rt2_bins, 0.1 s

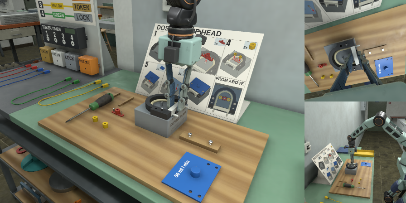R 564 -109 904, 0 1 -100, 0 -100 -1, 21. Base. Camera 65 -375 1191, 73 51 -45, 57 -82 0

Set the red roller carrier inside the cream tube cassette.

0 128 128 130 128 128 128 203 128 128 128
